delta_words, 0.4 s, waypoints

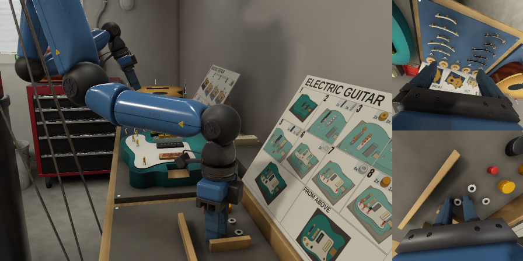R 46 376 562, 0 100 0, 44 0 90, 27. L -248 195 1315, 35 93 12, -33 0 94, 94. Base. Camera 1260, 0 28 96, 100 -1 0

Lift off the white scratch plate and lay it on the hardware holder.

R left 4 up 61 away 7 ccw 10 L down 1 tipaway 0 B500500500
